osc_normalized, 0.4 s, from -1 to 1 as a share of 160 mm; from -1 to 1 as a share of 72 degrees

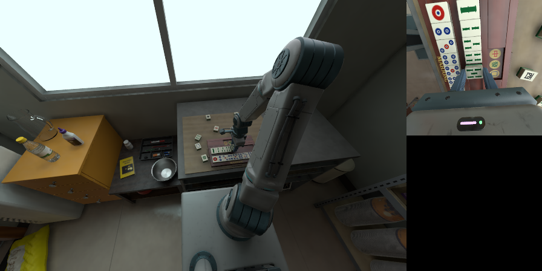R 413 -87 58, 0 0 -100, 100 2 0, 39. Base. Camera -3 142 735, 61 -7 -79, -11 -99 0

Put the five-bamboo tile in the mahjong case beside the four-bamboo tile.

[0.006, 0.010, -0.096, 0.000, 0.000, 0.000, 0.48, 0.000, 0.000, 0.000]
